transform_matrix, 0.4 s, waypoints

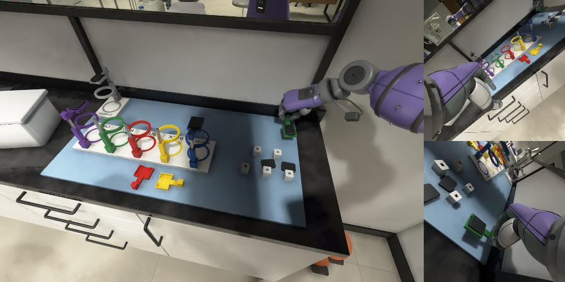R 508 -370 70, 34 -15 -93, 40 92 0, 2, tips 14 35 124, 17 59 125, 6 44 68, -10 40 59. L 350 370 204, 0 0 -100, -83 55 0, 17, tips 15 -25 124, 15 -70 125, 6 -44 74, -10 -40 66. Base. Head -14 49. Camera 104 -19 497, 64 -15 -75, -23 -97 0
right matrix: -0.851 0.400 0.340 0.508 0.370 0.917 -0.153 -0.370 -0.372 -0.005 -0.928 0.070; gripper: 0.002; thumb: 0.014 0.035 0.124; index: 0.017 0.059 0.125; middle: 0.006 0.044 0.068; ring: -0.010 0.040 0.059
left matrix: -0.551 -0.834 -0.004 0.350 -0.834 0.551 0.001 0.370 0.001 0.004 -1.000 0.204; gripper: 0.017; thumb: 0.015 -0.025 0.124; index: 0.015 -0.070 0.125; middle: 0.006 -0.044 0.074; ring: -0.010 -0.040 0.066
base: 0.000 0.000 0.000
head: -0.236 0.853

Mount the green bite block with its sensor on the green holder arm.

right matrix: -0.676 0.693 0.250 0.461 0.648 0.721 -0.247 -0.298 -0.351 -0.004 -0.936 0.083; gripper: 0.000; thumb: 0.017 0.051 0.119; index: 0.019 0.043 0.119; middle: 0.006 0.044 0.064; ring: -0.010 0.041 0.057
left matrix: -0.551 -0.835 -0.004 0.350 -0.835 0.551 0.001 0.371 0.001 0.004 -1.000 0.203; thumb: 0.015 -0.025 0.125; index: 0.015 -0.069 0.125; middle: 0.006 -0.043 0.074
base: 0.000 0.000 0.001
